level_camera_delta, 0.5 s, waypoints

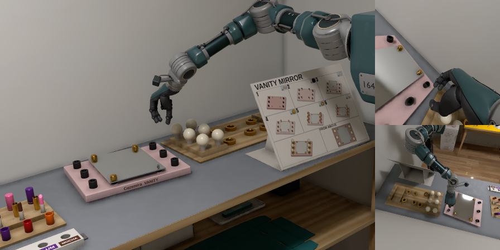R -122 528 1618, 1 100 1, -72 0 70, 32, tips 15 23 124, 24 70 126, 6 70 125, -9 40 66, -21 39 60. Base. Camera 677, -2 32 95, 100 7 0

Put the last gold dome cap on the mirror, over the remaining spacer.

R506498506499500501501t500500500m500500500r500500500l501500499 B392491398
